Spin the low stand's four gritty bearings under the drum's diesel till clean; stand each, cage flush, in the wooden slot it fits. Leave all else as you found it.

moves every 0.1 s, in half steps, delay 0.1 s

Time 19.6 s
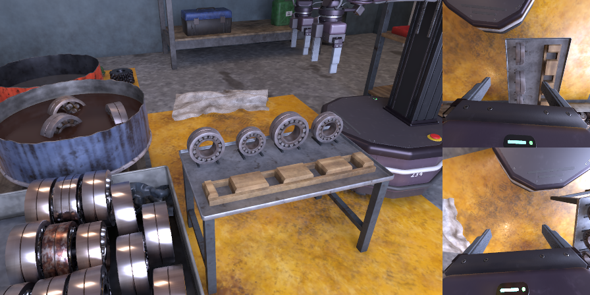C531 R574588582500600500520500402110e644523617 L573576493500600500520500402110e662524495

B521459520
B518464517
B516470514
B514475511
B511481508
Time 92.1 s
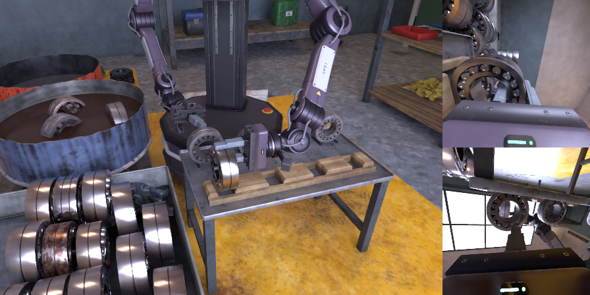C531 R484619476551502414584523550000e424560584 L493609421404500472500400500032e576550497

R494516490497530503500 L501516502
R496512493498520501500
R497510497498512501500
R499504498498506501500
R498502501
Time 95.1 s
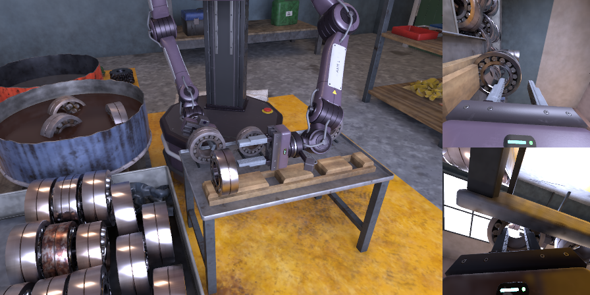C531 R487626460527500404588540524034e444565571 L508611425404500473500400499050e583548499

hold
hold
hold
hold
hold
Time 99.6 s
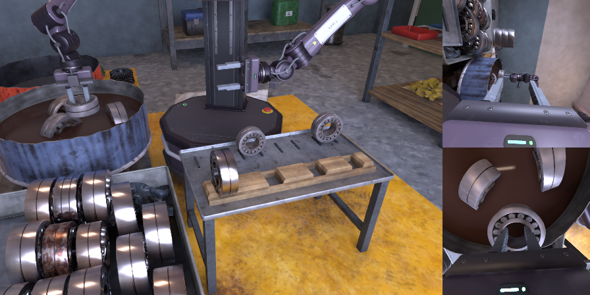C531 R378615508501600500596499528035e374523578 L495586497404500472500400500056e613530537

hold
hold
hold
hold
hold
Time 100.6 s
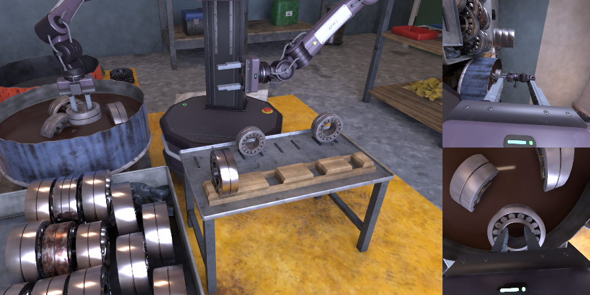C531 R378627508501600499596499528035e378531577 L495586497404500472500400500056e613530537

R503592500
R503594500
R503592500
R501584502
R501574502
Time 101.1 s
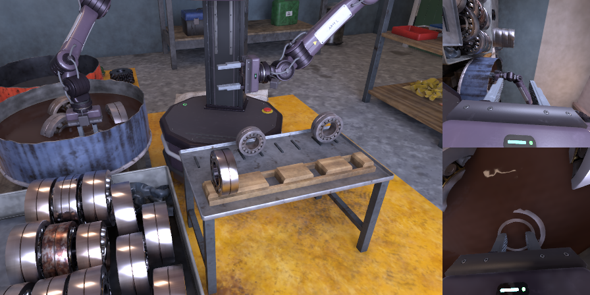C531 R378655508501600499596500528035e387544569 L495586497404500472500400500056e613530537

R500552500
R500532500
R500518500
R501512502
R501516502
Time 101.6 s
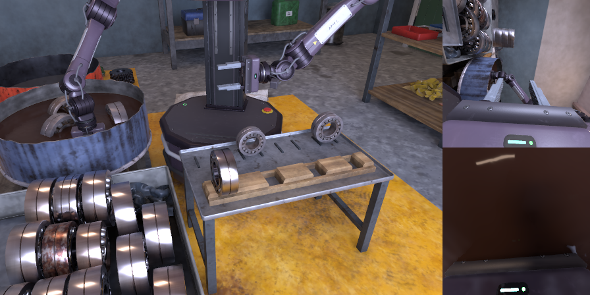C531 R378667508500600499596500528034e392549564 L495586497404500472500400500056e613530537

R501522502
R501524502
hold
hold
hold
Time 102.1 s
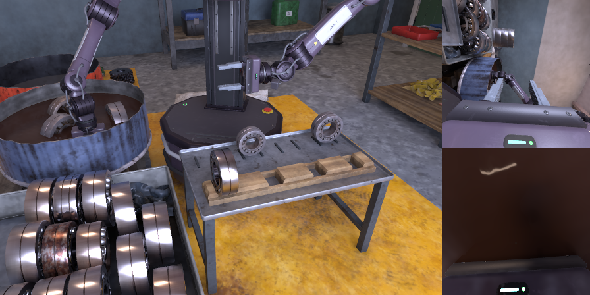C531 R378667508500600499596500528035e392549564 L496586497404500472500400500056e613530537

hold
hold
hold
hold
hold
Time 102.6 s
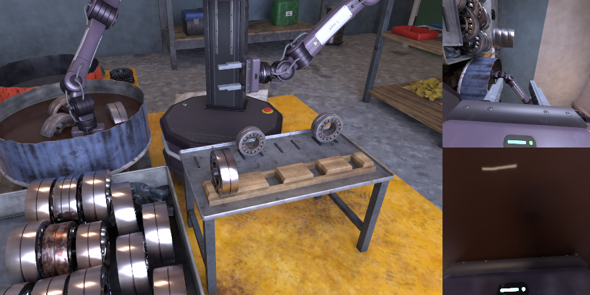C531 R378667508500600499596500528035e392549564 L495586497404500472500400500056e613530537

hold
hold
hold
hold
hold
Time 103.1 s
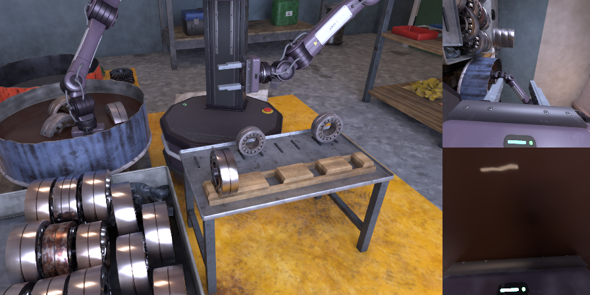C531 R378667508500600499596500528035e392549564 L495586497404500472500400500056e613530537

hold
hold
hold
hold
hold
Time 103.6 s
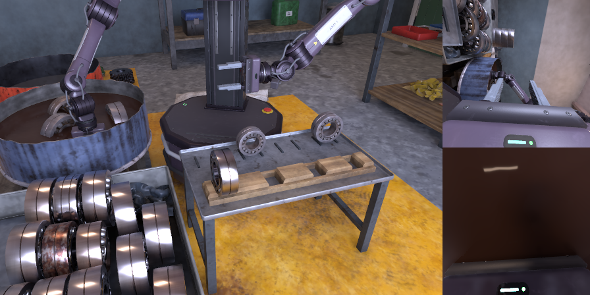C531 R378667508500600499596500528035e392549564 L495586497404500472500400500056e613530537

R501524502502546499500
R501524502502590499500
R503524503499608498500
R504524505499610498500
R504524505499610498500
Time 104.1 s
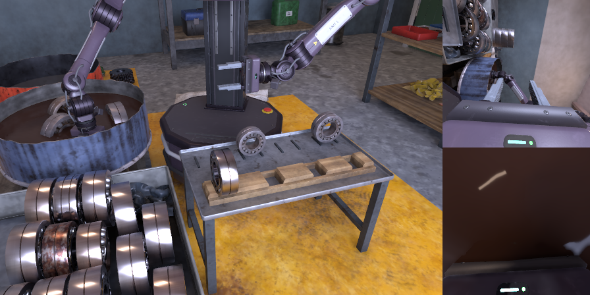C531 R378667507500600500594500466034e399554566 L495586497404500472500400500056e613530537

R505524506499610498500
R507524505499612498500
R507524505499612498500
R507524505499610498500
R508524506499594498500
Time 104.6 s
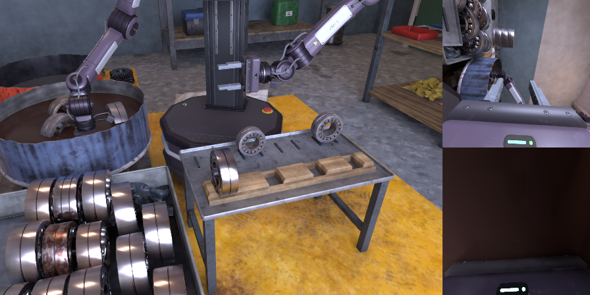C531 R377667507500600500520500402035e412561567 L495586497404500472500400500056e613530537

R508524506499520498500
R508524506499438498500
R508524506499398498500
R508524506499388498500
R508524506499386498500
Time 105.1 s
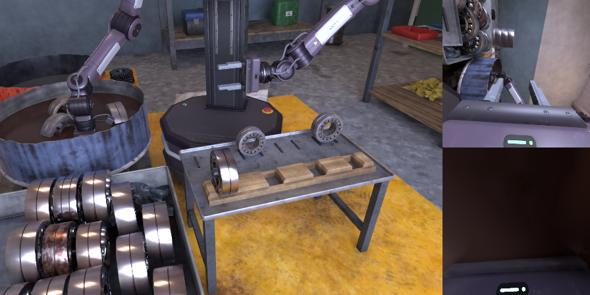C531 R377667507500600500534500406035e409559567 L495586497404500472500400500056e613530537

R508524506499388498500
R508524506499388498500
R508524509500388497500
R508524509502386499500
R508524509502386499500
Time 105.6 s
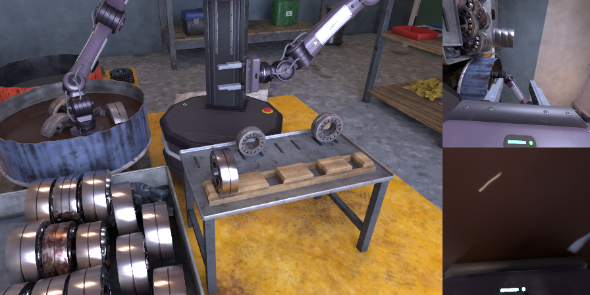C531 R378667507500600499600500493035e394551564 L495586497404500472500400500056e613530537

R508524509502388499500
R507524508502388499500
R505524509500388500500
R505524509500388500500
R505524509500388500500
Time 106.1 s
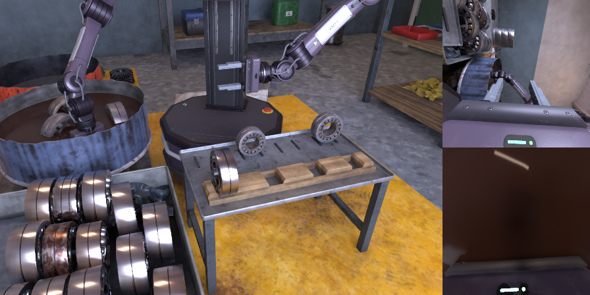C531 R378667507500600499557501582035e387545559 L495586497404500472500400500056e613530537

R505524509501386502500
R504524507501386502500
R505524509501388502500
R505524509500388500500
R505524509500388500500
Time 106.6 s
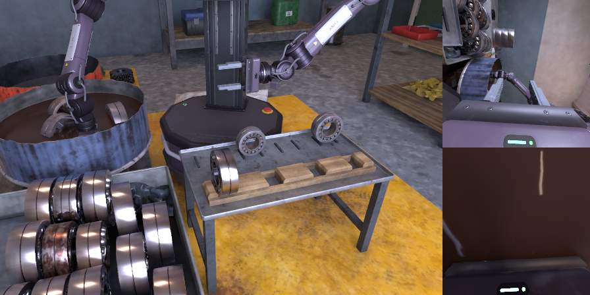C531 R378667507501600500457501590035e382540553 L495586497404500472500400500056e613530537

R505524509498388501500
R504524507498386501500
R505524506498386501500
R505524506498396501500
R505524506498434501500
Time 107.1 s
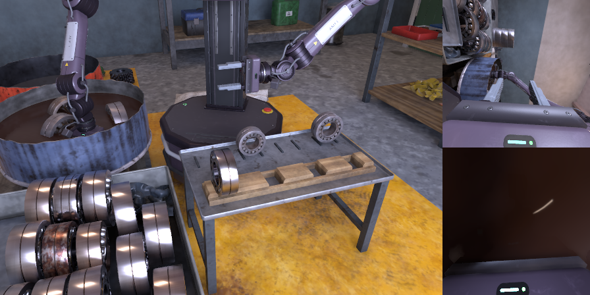C531 R378667507501600500400501509035e380536547 L495586497404500472500400500056e613530537

R507524508498474501500
hold
hold
hold
R505524509500544500500
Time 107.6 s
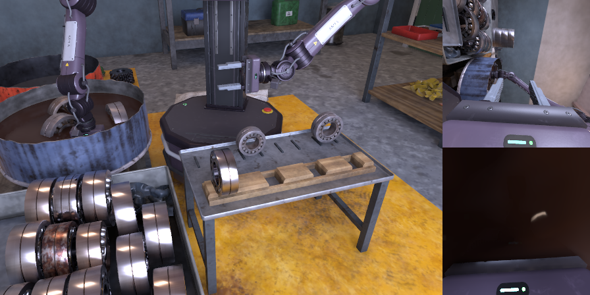C531 R378667507501600500400501490034e380535547 L495586497404500472500400500056e613530537

R505524509500590500500
R505524509500608500500
R505524509500612500500
R505524509500612500500
R505524509500612500500
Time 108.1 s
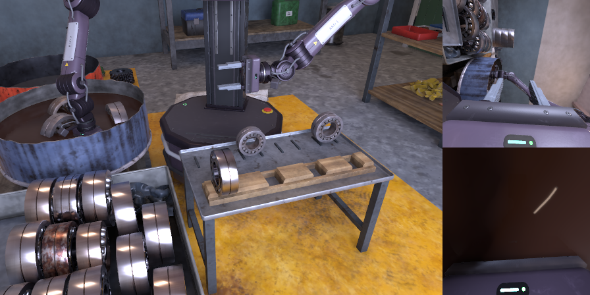C531 R378667507500600499426501568035e382539552 L495586497404500472500400500056e613530537

R505524509500614500500
R505524509500612500500
R505524509502612499500
R505524509502612499500
R504524510502612499500
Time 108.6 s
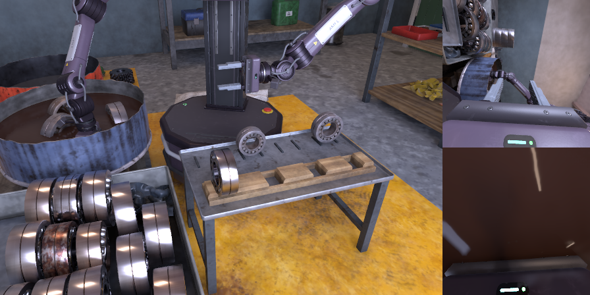C531 R378667507500600499521501598035e386544558 L495586497404500472500400500056e613530537

R504524510502614499500
R505524512502614499500
R505524512500614497500
R505524512500612497500
R506522510499612498500
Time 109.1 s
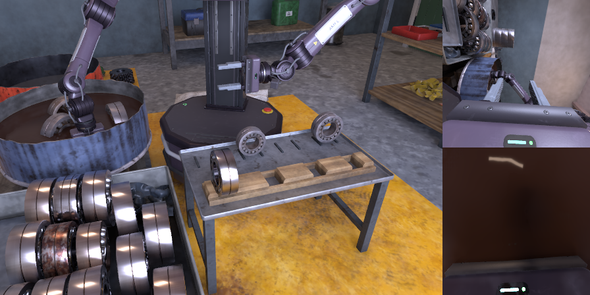C531 R378667507500600500592500540035e391549562 L495586497404500472500400500056e613530537

R506522510499612498500
R506522510499614498500
R506522510499614498500
R506522510499614498500
R506522510499612498500
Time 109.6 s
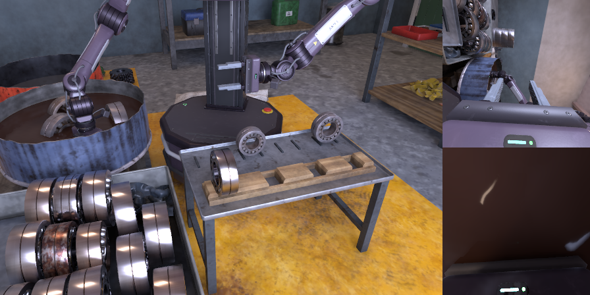C531 R378667507500600500581500441035e401555566 L495586497404500472500400500056e613530537

R506522510499612498500
R506522510499612498500
R508522512499598498500e547518502
R508522512499520498500
R508522509499438498500
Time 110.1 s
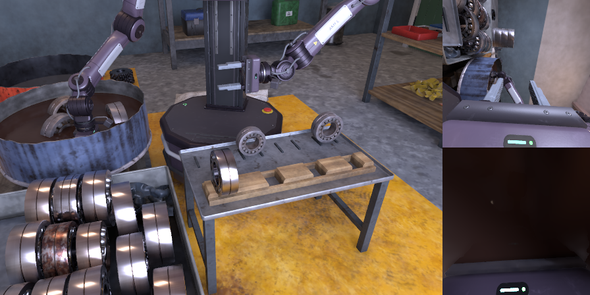C531 R378667507500600500494500400035e414561567 L495586497404500472500400500056e613530537

R508522509499398498500
R508522509499388498500
R508522509499388498500
R508522509499388498500
R508522509499388498500
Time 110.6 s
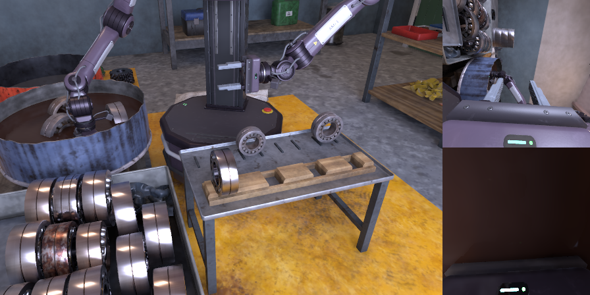C531 R377667507500600500576500435035e400555566 L495586497404500472500400500056e613530537

R508522509499386498500
R509522511499388498500
R509522511500388500500
R509522511502388499500
R506522510502388499500
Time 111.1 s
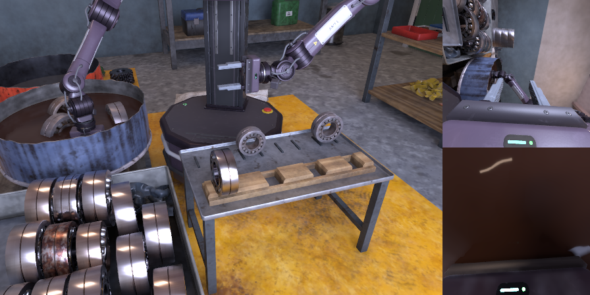C531 R378667507500600499594500534035e391548562 L495586497404500472500400500056e613530537

R506522510500386500500
R506522510500386500500
R508522512500388500500
R508522512500388500500
R508522512500386500500
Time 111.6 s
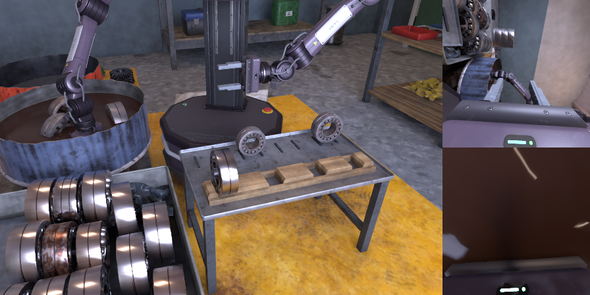C531 R378667507500600499529501596035e386544557 L495586497404500472500400500056e613530537

R508522512501386502500
R508522512501388502500
R508522512500388500500
R506522513498388501500
R506522513498386501500
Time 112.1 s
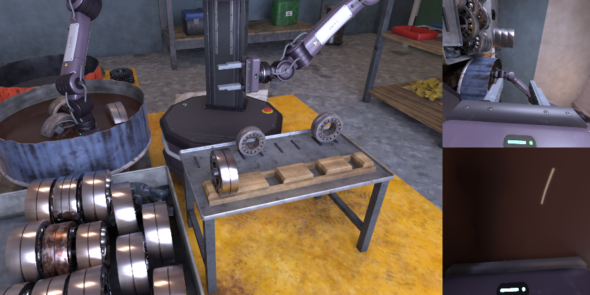C531 R378667507501600500424501565035e381538550 L495586497404500472500400500056e613530537

R506522513498386501500
R506522513498394501500
R506522513498434501500
hold
R505522512501494502500
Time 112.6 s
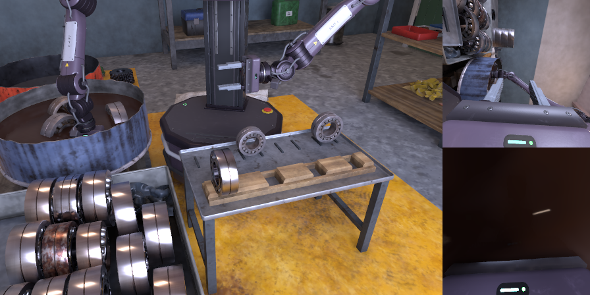C531 R378667507501600499400501491034e380535546 L495586497404500472500400500056e613530537

hold
hold
hold
R505522515501544502500
R506522513501590502500
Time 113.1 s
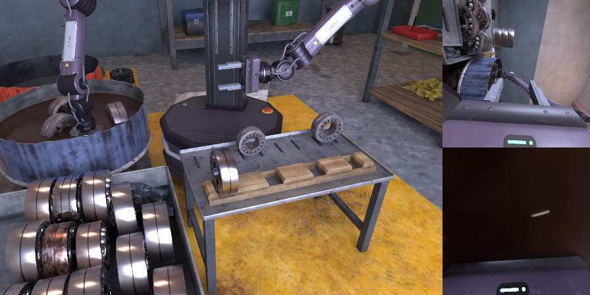C531 R378667507501600499400501494035e380536547 L495586497404500472500400500056e613530537

R506522513501608502500
R505522512500612500500
R505522512502612499500
R505522512502612499500
R505522512502612499500
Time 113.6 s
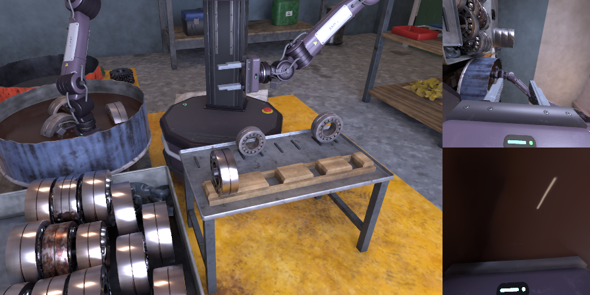C531 R378667507500600499434501575035e382539552 L495586497404500472500400500056e613530537

R505522512502612499500
R505522512502612499500
R505522512502612499500
R505522512500612497500
R505522512500612497500
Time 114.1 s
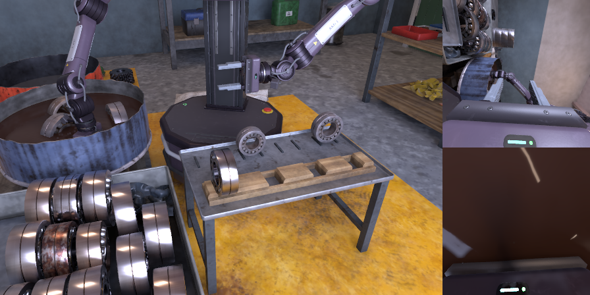C531 R378667507499600500541501591035e387545558 L495586497404500472500400500056e613530537

R505522512500614497500
R506522510500614497500
R506522510499612498500
R505522512499612498500
R505522512499612498500
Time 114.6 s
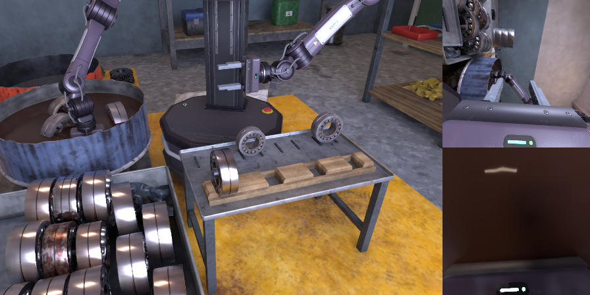C531 R378667507499600500599501511035e394551563 L495586497404500472500400500056e613530537

R505522512499614498500
R505522512499614498500
R505522512499612498500
R505522512499612498500
R505522512499614498500
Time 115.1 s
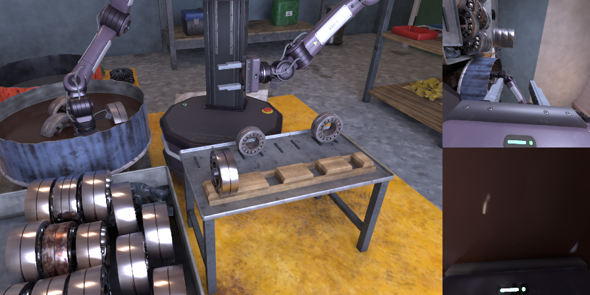C531 R378668507500600500559500419035e406558566 L495586497404500472500400500056e613530537

R505522512499614498500
R506522513500596500500e545518506
R506522513498520501500e507502508
R506522510497438500500e468486506
R506522510499398498500
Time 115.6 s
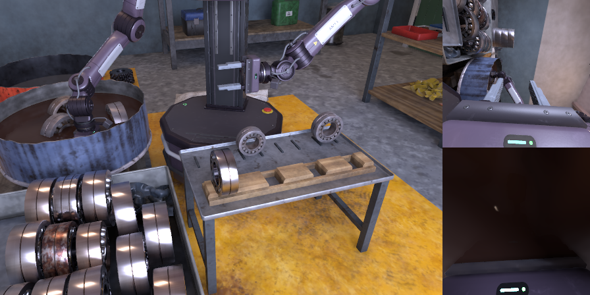C531 R378668507500600500498500400034e413561567 L495586497404500472500400500056e613530537

R506522510499388498500
R506522510499388498500
R506522510499388498500
R508522509499388498500
R508522509499386498500
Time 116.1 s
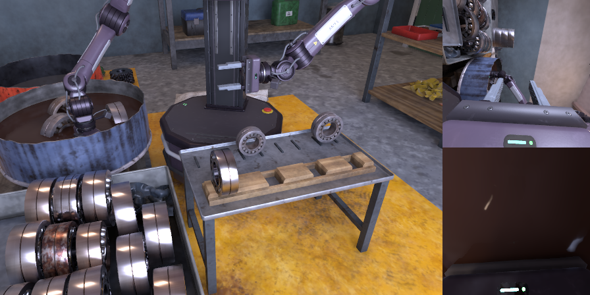C531 R377668507500600500588500453035e398553565 L495586497404500472500400500056e613530537

R508522509499386498500
R508522509499388498500
R509522508500388500500
R509522508500388500500
R511522509500388500500
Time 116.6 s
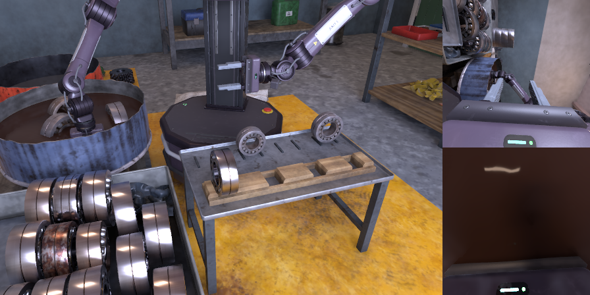C531 R377668507500600499585500553035e389547560 L495586497404500472500400500056e613530537

R511522509500388500500
R509522511500386500500
R509522511500386500500
R509522511500388500500
R509522511500388500500
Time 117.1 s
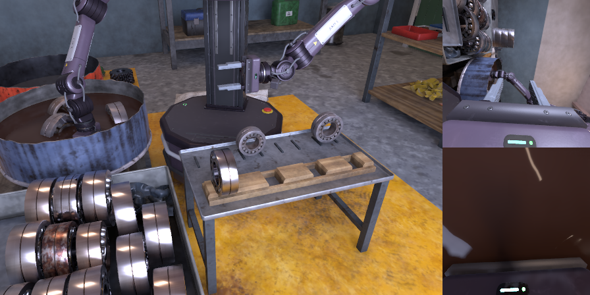C531 R377668507500600499497501600035e384541554 L495586497404500472500400500056e613530537

R510522512500386500500
R510522512500388500500
R509522513500388500500
R509522513500386500500
R509522513498386501500
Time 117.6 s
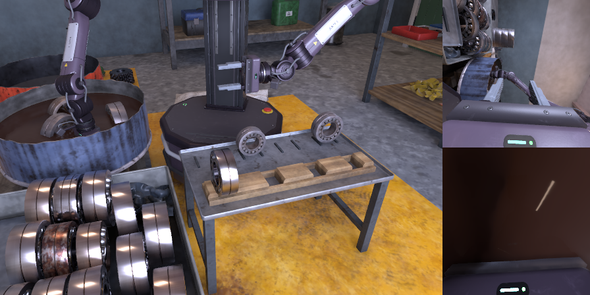C531 R377668506501600500412501548035e381537548 L495586497404500472500400500056e613530537

R507522515498394501500
R507522515501434502500
R507522515501476502500
hold
hold
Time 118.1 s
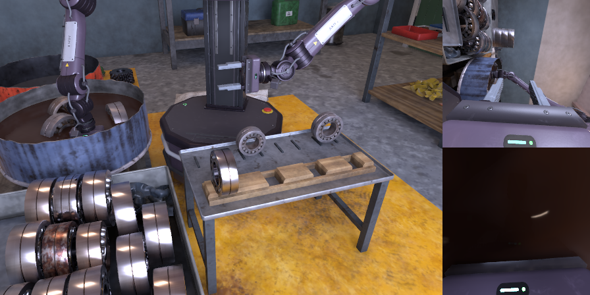C531 R378668506501600499400501490035e380535546 L495586497404500472500400500056e613530537

R506522516501544502500
R506522516501590502500
R505522515503608500500
R505522515502610499500
R506522513502612499500
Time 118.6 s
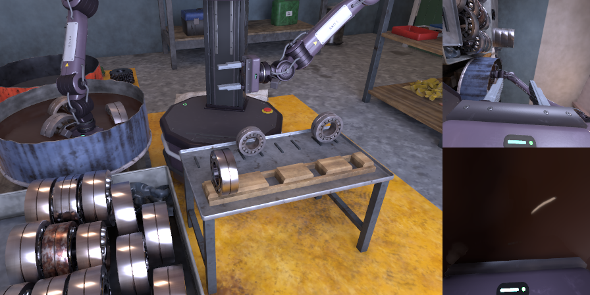C531 R378668506500600499414501551035e381538550 L495586497404500472500400500056e613530537

R506522513502612499500
R506522513502612499500
R508522512502612499500
R508522512500612497500
R508522512500612497500
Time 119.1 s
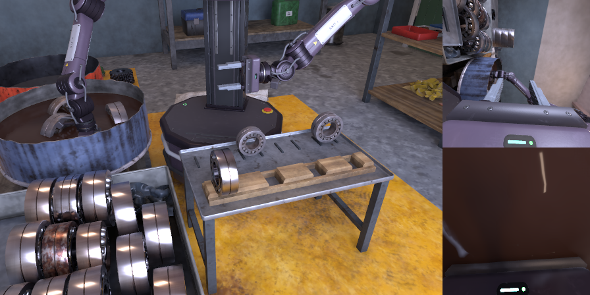C531 R377668507499600499501501600035e385542556 L495586497404500472500400500056e613530537

R506522510500612497500
R508522509500612497500
R508522509500612497500
R506522510499614498500
R505520509499612498500
